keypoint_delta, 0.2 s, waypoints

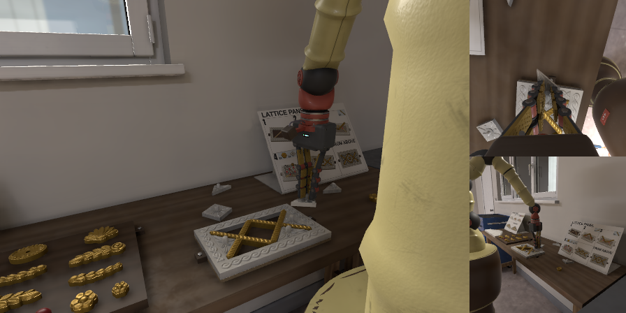R 177 270 599, -2 100 5, 58 6 -81, 11. Base. Camera 1160, -1 27 96, 100 5 0

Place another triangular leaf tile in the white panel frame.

R451502491502500498486500513 B500500500
